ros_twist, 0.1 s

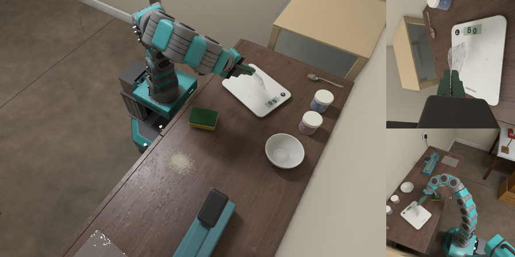R 525 -46 943, 35 67 -65, -31 -58 -76, 2. Camera 724 -641 1574, -32 41 -85, 83 56 -4

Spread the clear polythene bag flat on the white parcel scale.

twist: {linear: {x: 0.003, y: 0.184, z: -0.064}, angular: {x: 0.18, y: -0.07, z: 0.47}}
gripper: {position: 0.001}
